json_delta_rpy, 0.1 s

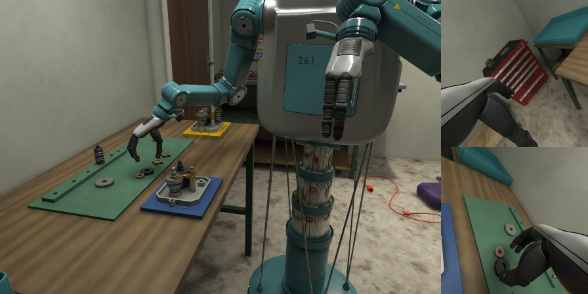R 261 -512 76, 1 -1 -100, 65 -76 1, 51, tips 15 14 124, 24 80 126, 6 79 125. L 468 66 316, 0 0 -100, -100 0 0, 96, tips 15 12 123, 21 -106 124, 4 -106 125. Base. Camera 1014 95 471, -85 -38 -37, -40 91 -2

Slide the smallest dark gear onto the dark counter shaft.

{"right": {"position": {"x": -4.3, "y": -6.3, "z": -2.7}, "rotation": {"roll": 0.3, "pitch": -0.4, "yaw": -3.2}}}
